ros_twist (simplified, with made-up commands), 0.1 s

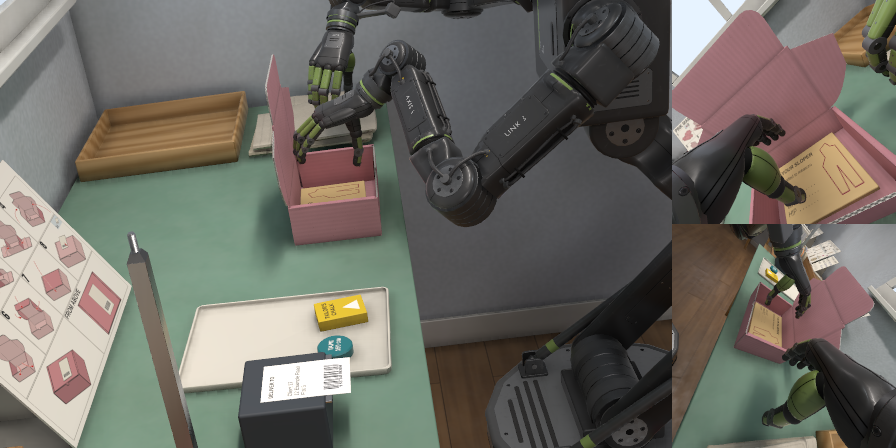R 476 -238 914, 11 3 -99, 34 94 7, 83, tips 15 -2 125, 21 96 126, 4 95 125, -13 96 122, -27 96 106. L 502 -15 893, 25 0 -97, -97 4 -25, 86, tips 15 4 124, 21 -97 125, 4 -98 125, -13 -95 121, -27 -98 105. Base. Camera 416 1632 1598, 5 -89 -46, -99 1 -14

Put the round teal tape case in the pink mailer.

right_twist: {linear: {x: 0.000, y: 0.004, z: 0.001}, angular: {x: 0.00, y: 0.00, z: 0.00}}
right_gripper: {position: 0.083}
right_thumb: {thumb_x: 0.000, thumb_y: 0.000, thumb_z: 0.000}
right_index: {index_x: 0.000, index_y: 0.000, index_z: 0.000}
right_middle: {middle_x: 0.000, middle_y: 0.000, middle_z: 0.000}
right_ring: {ring_x: 0.000, ring_y: 0.000, ring_z: 0.000}
right_little: {little_x: 0.000, little_y: 0.000, little_z: 0.000}
left_twist: {linear: {x: -0.006, y: 0.218, z: 0.009}, angular: {x: 0.05, y: 0.19, z: -0.38}}
left_gripper: {position: 0.083}
left_thumb: {thumb_x: 0.000, thumb_y: 0.000, thumb_z: 0.000}
left_index: {index_x: 0.000, index_y: 0.012, index_z: 0.001}
left_middle: {middle_x: 0.000, middle_y: 0.029, middle_z: 0.002}
left_ring: {ring_x: 0.000, ring_y: 0.011, ring_z: -0.001}
left_little: {little_x: 0.000, little_y: 0.000, little_z: 0.000}
cmd_vel: {linear: {x: 0.000, y: 0.000}, angular: {z: 0.00}}
